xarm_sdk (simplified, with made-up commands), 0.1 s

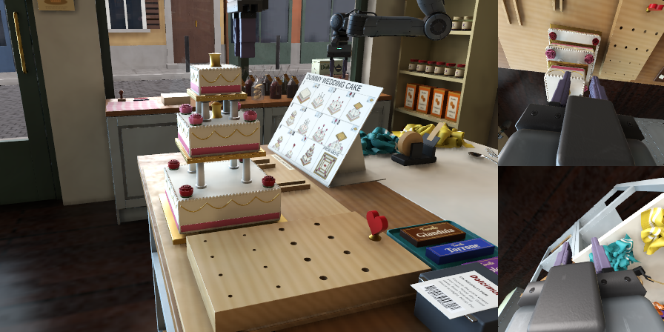R 249 -298 987, -1 1 -100, -100 -9 1, 40. L 326 662 1133, -1 0 -100, -55 84 1, 39. Base. Camera 40 1490 1182, 30 -90 -32, -95 -32 0
right.set_servo_cartesian([249.3, -298.3, 987.1, 179.7, 0.4, -84.6])
right.set_gripper_position(359)
left.set_servo_cartesian([326.3, 662.3, 1133.2, 179.6, -0.5, -146.9])
left.set_gripper_position(349)
base.move(0.0, 0.0, 0.0)

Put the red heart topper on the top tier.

right.set_servo_cartesian([249.5, -298.2, 987.2, 179.7, 0.4, -84.6])
left.set_servo_cartesian([295.0, 658.2, 1115.1, 179.6, -0.5, -137.9])
base.move(0.2, -0.1, 0.0)
